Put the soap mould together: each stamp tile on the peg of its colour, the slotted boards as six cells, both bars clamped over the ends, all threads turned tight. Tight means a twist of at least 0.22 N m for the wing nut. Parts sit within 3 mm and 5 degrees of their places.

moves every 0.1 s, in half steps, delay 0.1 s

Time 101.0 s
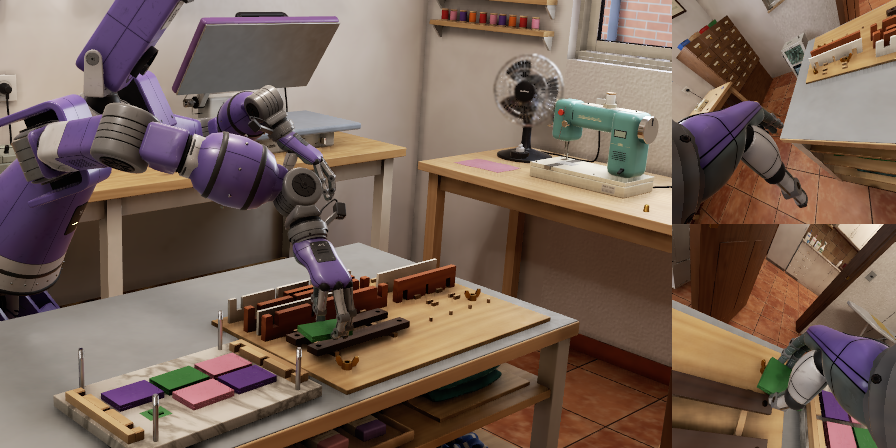C515 R502640613500600500549500413047t515514624i524576626m507576625r490543556e417573630 L485631788500600500402500520096t515512623i521394624m504394625r487393622e420614849

R452456455505494504500
R426484431507490506500
R412506415507488504500
R407516409507488504500
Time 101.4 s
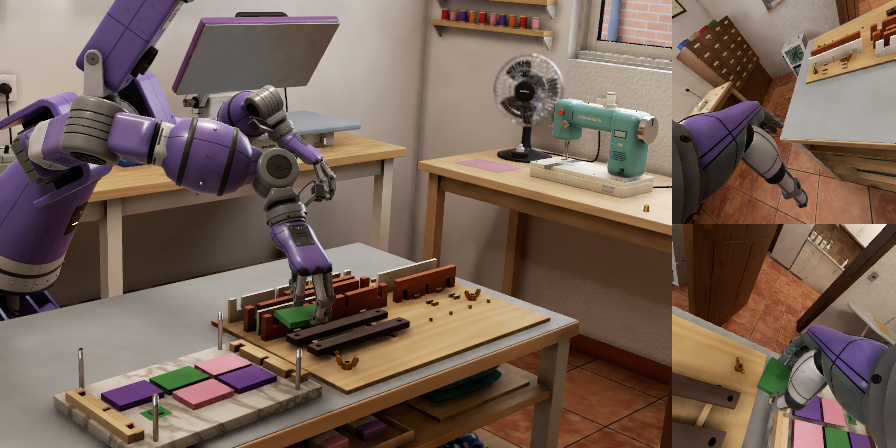C515 R491633602498600503553504415047t515514624i524576626m507576625r490543556e406569623 L485631788500600500402500520096t515512623i521394624m504394625r487393622e420614849

R403520408509488507500
R405520409509488507500
R408518412507488506500
R405520409507488506500
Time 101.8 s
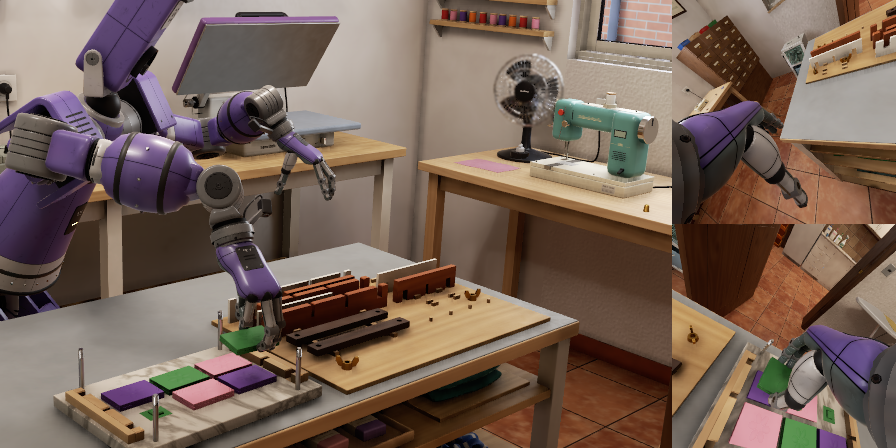C515 R471637583494599509560511421047t515514624i524576626m507576625r490543556e388575613 L485631788500600500402500520096t515512623i521394624m504394625r487393622e420614849

R408518412507488506500
R405520409509488507500
R416520420507490506500
R430522432505492505500
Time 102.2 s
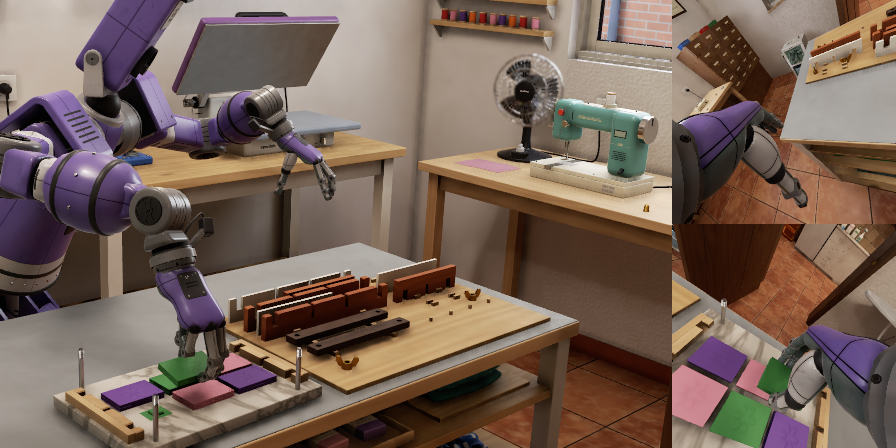C515 R452641565489598513566518427047t515514624i524576626m507576625r490543556e375581610 L485631788500600500402500520096t515512623i521394624m504394625r487393622e420614849

R456524458501494504500
R482524482
R495518495
R501508498500500500500t502515498m499493498
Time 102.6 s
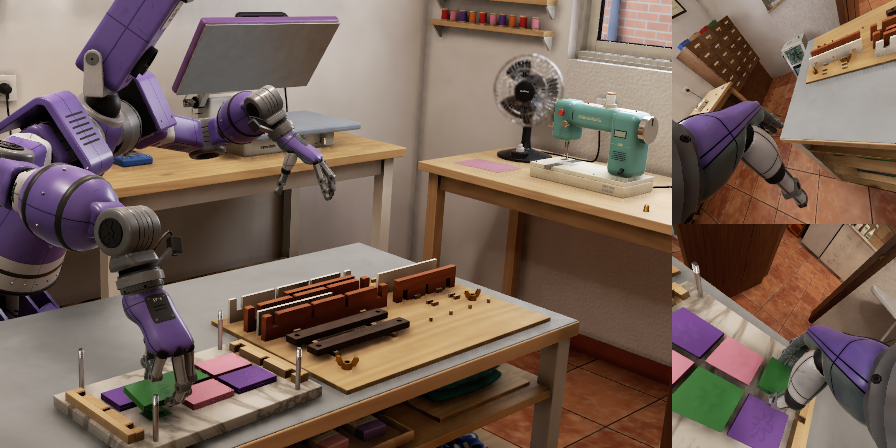C515 R444646558486598514568520429047t515514624i524576626m507576625r490543556e372584609 L485631788500600500402500520096t515512623i521394624m504394625r487393622e420614849

hold
hold
hold
hold
R500498500
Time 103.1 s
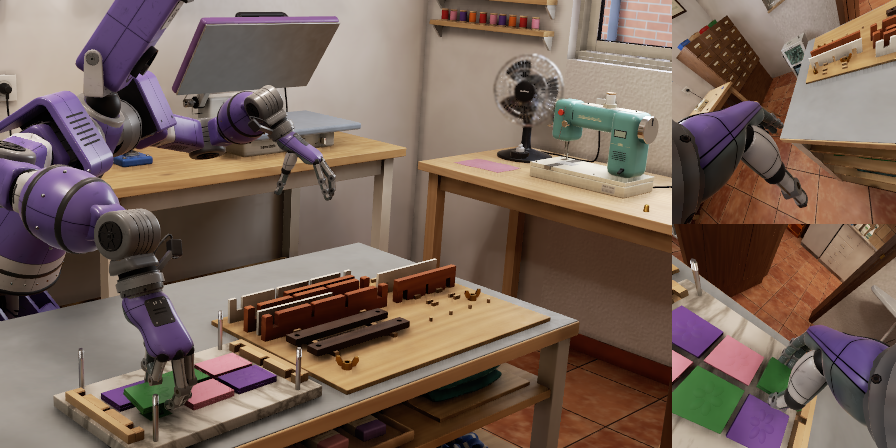C515 R444647557486598514568520429047t515514624i524576626m506576625r490543556e373585609 L485631788500600500402500520096t515512623i521394624m504394625r487393622e421614849

R499498502
hold
R500500500
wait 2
R500508500501498498500
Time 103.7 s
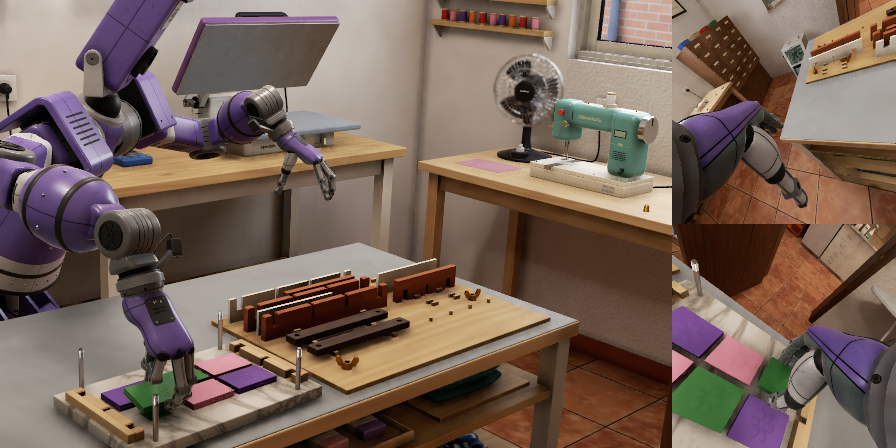C515 R444646558486598514568520429047t515514624i524576626m506576625r490543556e373584609 L485631788500600500402500520096t515512623i521394624m504394625r487393622e421614849

R498516499
R499518498501498498500
R501516498
R500512500
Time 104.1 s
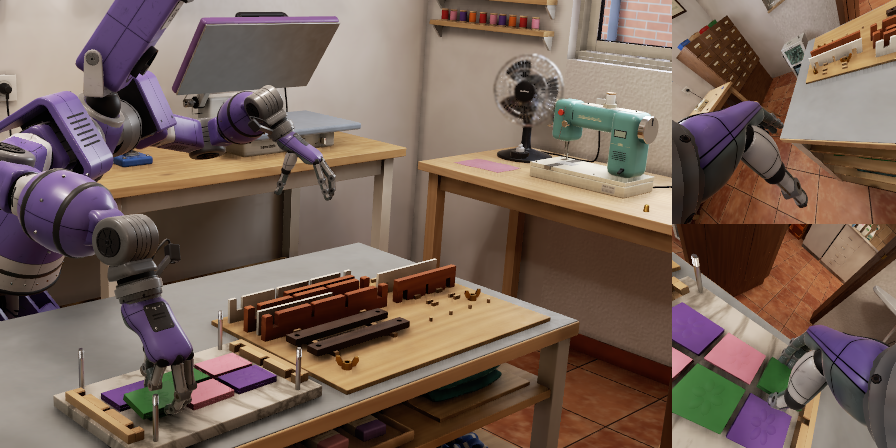C515 R444649557487598514569519430047t516514624i524576626m506576625r490543556e373585609 L485631788500600500402500520096t515512623i521394624m504394625r487393622e420614849

R499512502
hold
hold
Rt500515498
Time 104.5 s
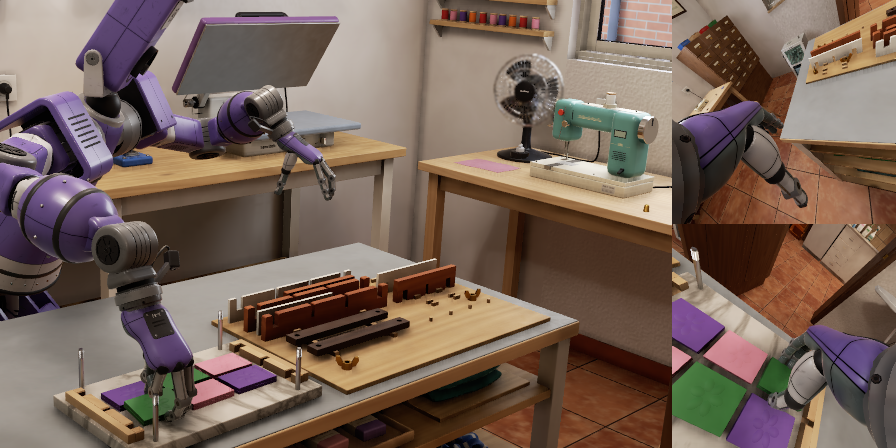C515 R444651557487598514569519430047t515514624i524576626m506576625r490543556e373586609 L485631788500600500402500520096t515512623i521394624m504394625r487393622e421614849

hold
Rt500512499i500493499m500495499
Rt500504500i500498500m500498500
Rt501500500i500501500m500501500
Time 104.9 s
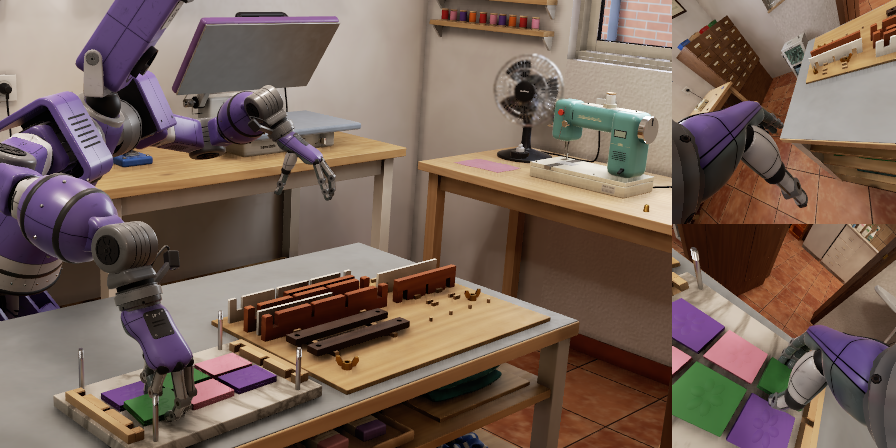C515 R444651557487598514569519430048t515513624i524576626m506576625r490543556e373586609 L485631788500600500402500520096t515512623i521394624m504394625r487393622e420614849

Rt501499500i500502500m500501500
Rt501499500i500503500m500502500
Rt500498500i500503500m500503500
Rt500495500i500508500m500506500r500499502
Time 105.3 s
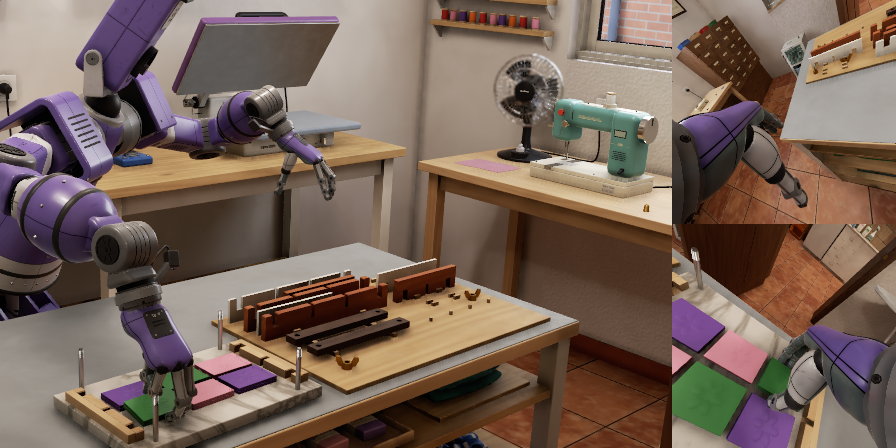C515 R444651558487598514569519430051t515511625i524577626m506578625r490543556e373586609 L485631788500600500402500520096t515512623i521394624m504394625r487393622e420614849

Rt500494500i500512500m500508500r500499505
Rt500497500i500513499r500498506
Ri500511499r500498506
R501502498t500501500r500499505
